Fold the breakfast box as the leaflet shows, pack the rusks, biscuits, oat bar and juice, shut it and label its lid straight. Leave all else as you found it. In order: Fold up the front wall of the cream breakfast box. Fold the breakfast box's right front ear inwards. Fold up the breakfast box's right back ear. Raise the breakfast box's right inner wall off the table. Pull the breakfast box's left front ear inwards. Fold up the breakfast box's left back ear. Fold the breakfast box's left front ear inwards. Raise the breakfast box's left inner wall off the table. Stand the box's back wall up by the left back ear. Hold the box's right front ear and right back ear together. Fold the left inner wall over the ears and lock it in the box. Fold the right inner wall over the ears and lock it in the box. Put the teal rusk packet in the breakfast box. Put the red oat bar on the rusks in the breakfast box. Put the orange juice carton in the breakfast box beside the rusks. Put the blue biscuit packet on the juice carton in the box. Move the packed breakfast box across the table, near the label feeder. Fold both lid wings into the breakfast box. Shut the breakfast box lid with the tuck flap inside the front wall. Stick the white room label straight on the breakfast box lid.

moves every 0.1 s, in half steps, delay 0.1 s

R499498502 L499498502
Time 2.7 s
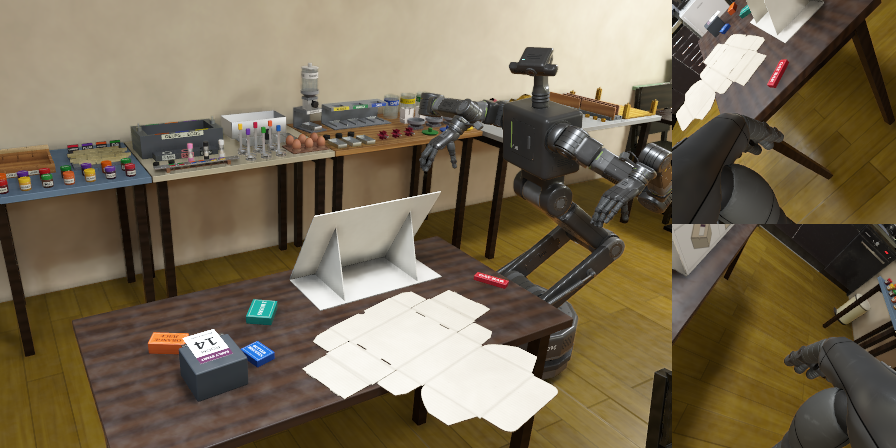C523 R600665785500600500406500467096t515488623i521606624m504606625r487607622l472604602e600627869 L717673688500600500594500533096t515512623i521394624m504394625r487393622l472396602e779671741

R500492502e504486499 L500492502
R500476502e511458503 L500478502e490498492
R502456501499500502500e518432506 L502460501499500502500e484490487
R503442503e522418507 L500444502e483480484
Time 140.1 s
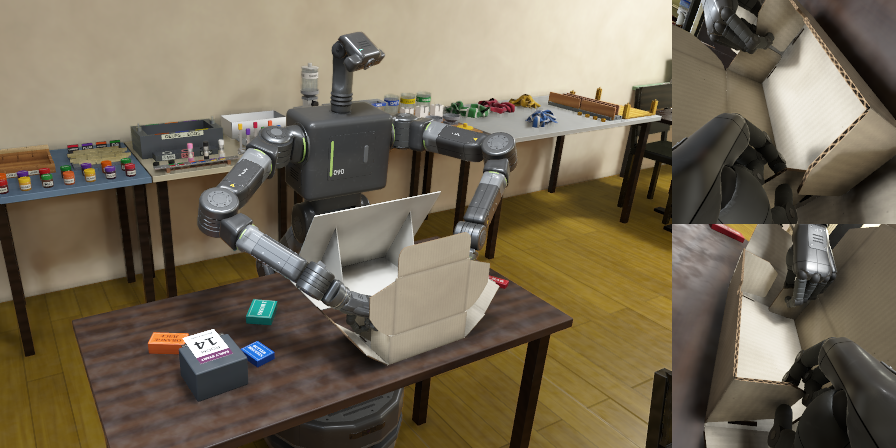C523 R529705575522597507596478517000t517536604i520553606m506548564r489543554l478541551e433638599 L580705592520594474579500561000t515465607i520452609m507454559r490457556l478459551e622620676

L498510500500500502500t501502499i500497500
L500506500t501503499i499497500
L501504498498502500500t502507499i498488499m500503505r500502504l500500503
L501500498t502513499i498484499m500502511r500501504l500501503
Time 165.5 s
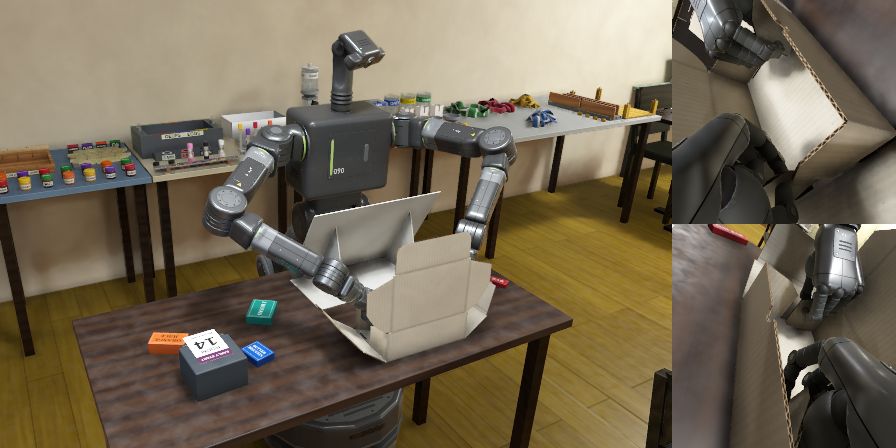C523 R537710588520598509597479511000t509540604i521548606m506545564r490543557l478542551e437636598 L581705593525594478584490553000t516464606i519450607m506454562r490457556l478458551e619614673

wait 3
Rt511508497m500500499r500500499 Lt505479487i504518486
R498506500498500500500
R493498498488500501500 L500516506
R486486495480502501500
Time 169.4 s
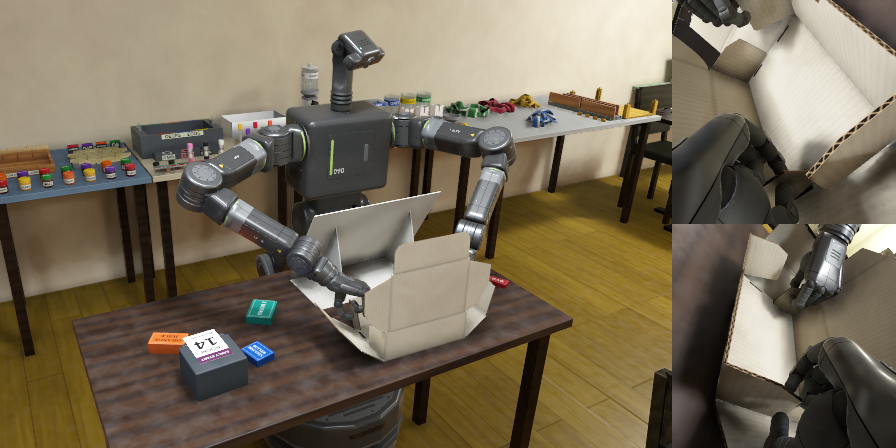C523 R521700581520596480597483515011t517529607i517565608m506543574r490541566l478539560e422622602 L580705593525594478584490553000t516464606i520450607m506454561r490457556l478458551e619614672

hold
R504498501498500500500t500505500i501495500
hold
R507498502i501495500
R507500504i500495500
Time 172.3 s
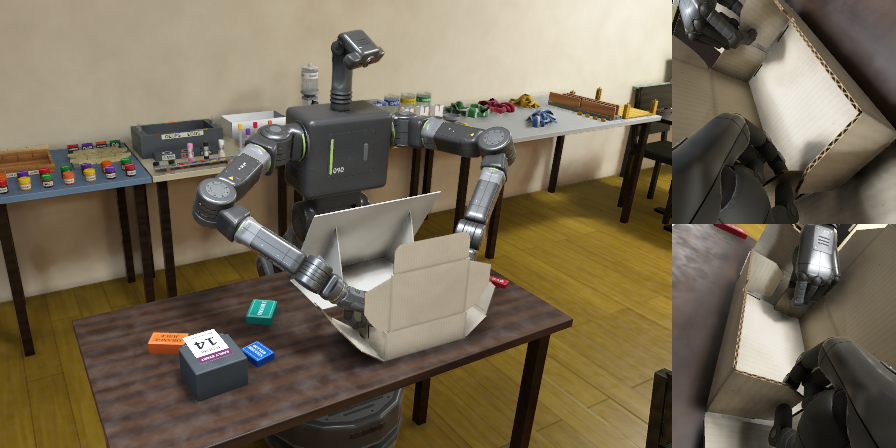C523 R526705578519598506597481515000t517537606i520552608m506545563r489542555l478542550e431632599 L580705593525594477584490553000t516464606i520450607m506454561r490457556l478458551e619615672

L501520504t503482490i503516489
R494534501 L501516504t501492497i501507496m500500501
L501514504t500501500i500500501
L501510504502500500500i500499500
L500506502500500500500t501502500i499498500
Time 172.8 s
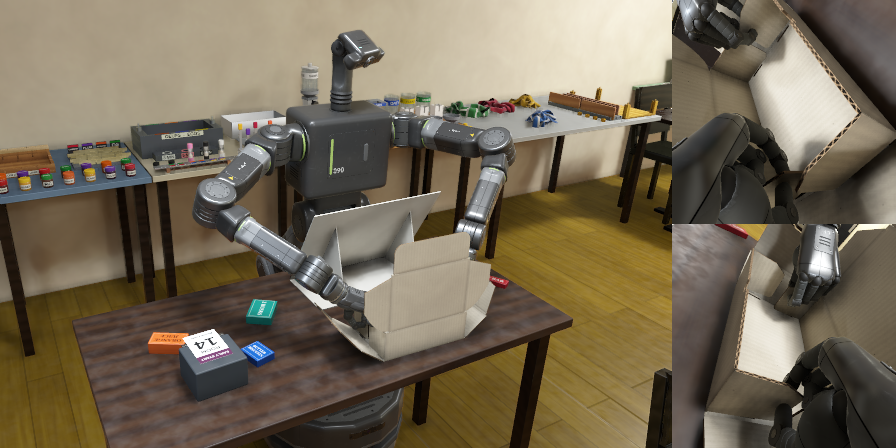C523 R527705578519598505597481515000t517537606i520552608m506545563r489542555l478542550e431632599 L580705594525594478584490553000t515465606i521450608m506454561r490457556l478458551e619615672

L500500500t501503500i500498500m500500501
L501498498t501505500i499495500m500501502r500500501l500500501
L501490498t500509501i498487500m500501505r500503503l501502503
L500468498t500513502i497482500m500502507r500502506l501503504
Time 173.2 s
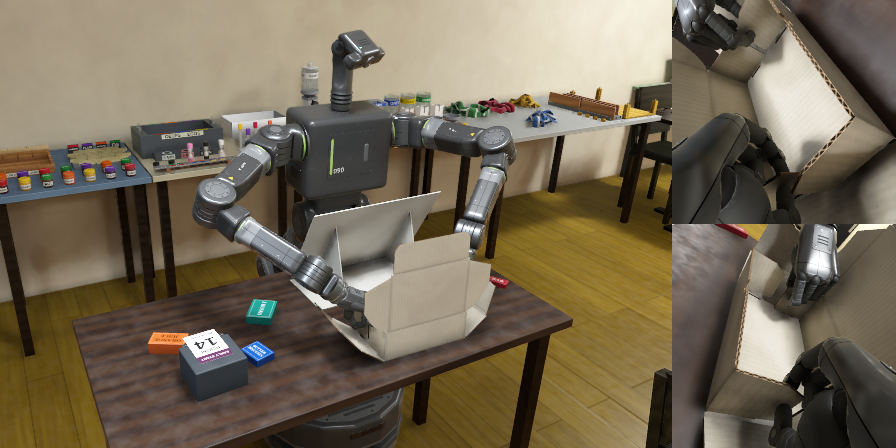C523 R527705578519598505597481515000t517537606i520552608m506545563r489542555l478542550e431632599 L580705594525594478584490553003t516468606i520447608m506454562r490457556l478458551e619614672

L498442500t499515504i497481500m500502509r500500504l500501504
L495414503t499509501m500501508r500500503l500500503e509440520
L498400509500500502500t500503499r500500502l500500503e513438528
L512396522509498510500t500498498r500500502e529454548
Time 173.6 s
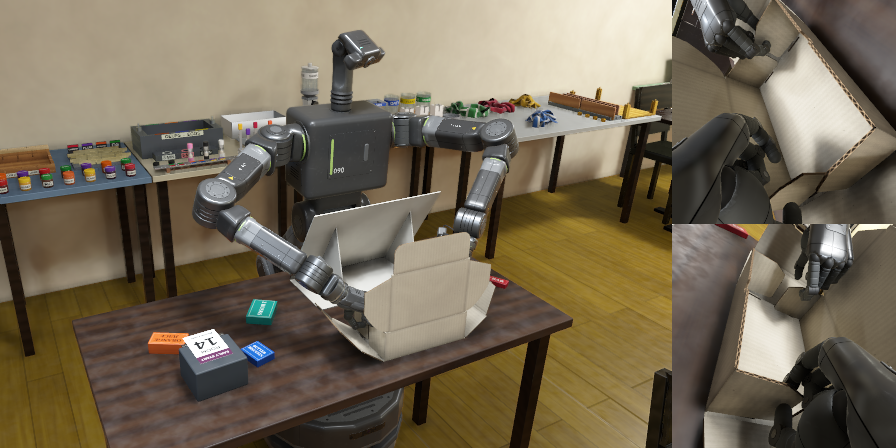C523 R527705578519598505597481515000t517537606i520552608m506545563r489542555l478542550e431632599 L580696595525594478584490553028t515484609i516425608m506457572r490459562l478460556e620607675

L530408538515496519500r500500502e543484563
L548422550521494526500t500499499r500500502l501500501e547498571
L556438556526492529500r500500502l501500501
L555450554526494529500
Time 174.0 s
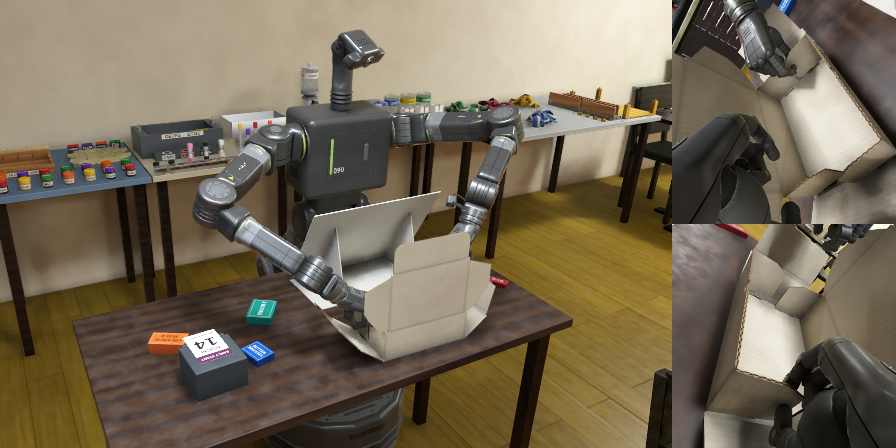C523 R527705578519598505597481515000t517537606i520552608m506545563r489542555l478542550e431632599 L583677602516598485584495554027t516483607i516424608m506456574r490459564l478460558e627601686

L544460544521494526500r500501501l500500501
L527478526514496515500
hold
hold
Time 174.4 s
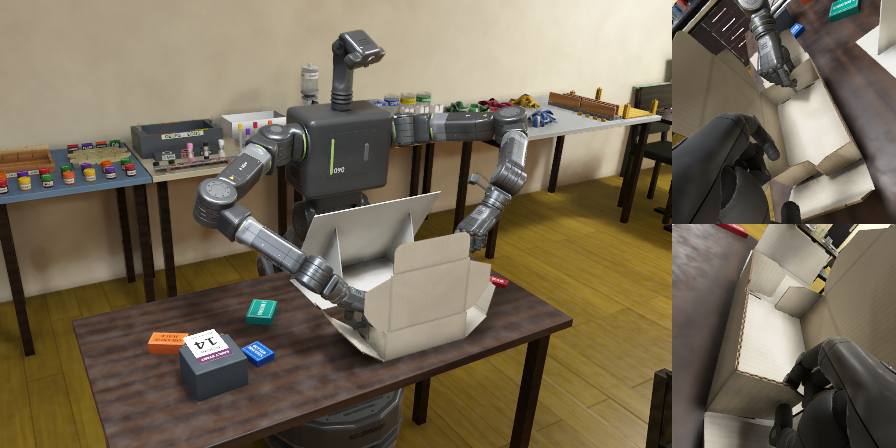C523 R527705578519598505597481515000t517537606i520552608m506545563r489542555l478542550e431632599 L592668612500600499582501557027t516483606i516424608m506456574r490460566l479461559e633604696

L500502494
hold
Lt501500501i500499502m500500501
Lt502504509i500493510m499499512
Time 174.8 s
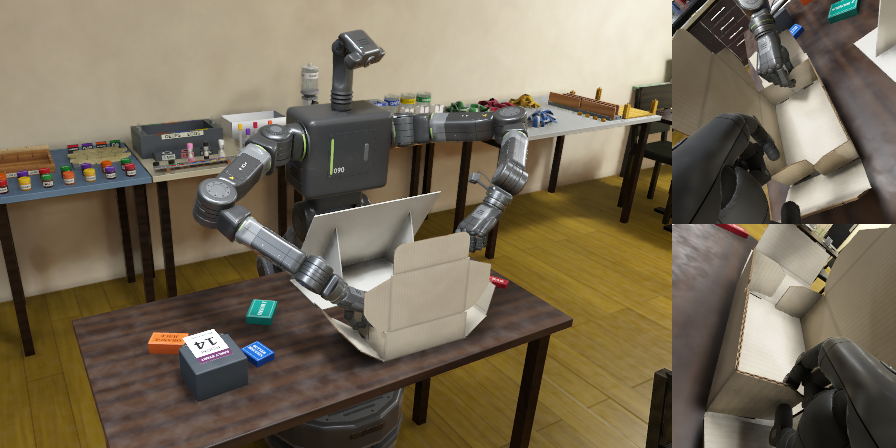C523 R527705578519598505597481515000t517537606i520552608m506545563r489542555l478542550e431632599 L592669612500600500582500557027t516483606i516424608m506456574r490460566l479461560e632604696

Lt503513515i502482516m498486535
Lt498523515i505476513m499463546
Lt498523508i507481505m501443535
Lm502453515
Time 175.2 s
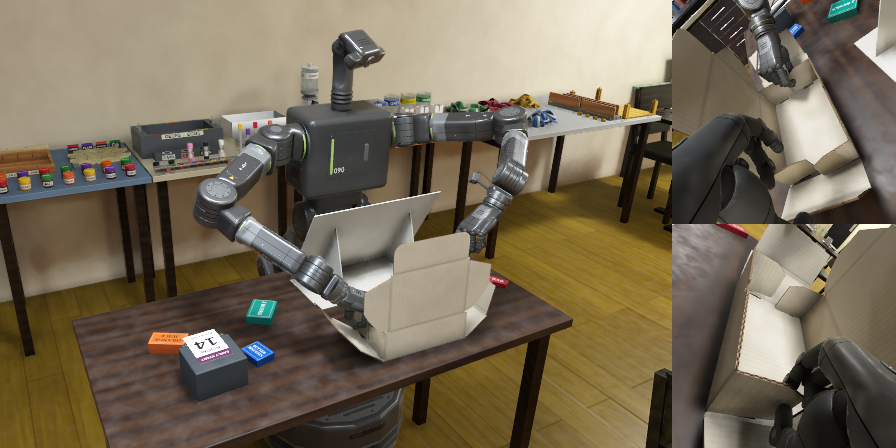C523 R527705578519598505597481515000t517537606i520552608m506545563r489542555l478542550e431632599 L592669612500600500582500557058t518496622i518404624m505443610r490460566l479461560e632604696

Lt499507499i503497500m501473502
Lt499503499m500490499
hold
L506502500500502500500t500494501i500508501m500507500
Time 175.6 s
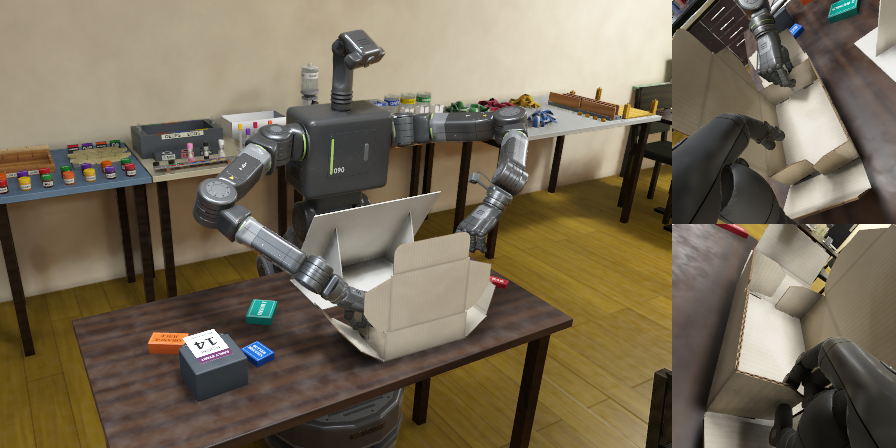C523 R527705578519598505597481515000t517537606i520552608m506545563r489542555l478542550e431632599 L592669612500600500582500557096t515511623i523395624m506395625r490460566l479461560e632604696

L517504504t500488501i500512500m500512500
L532508511500504502500t500485501m500512500
L543510514499506502500t500488500i501505498m500512500
L550512518499508502500t500488500i501506499m500512500e512518524
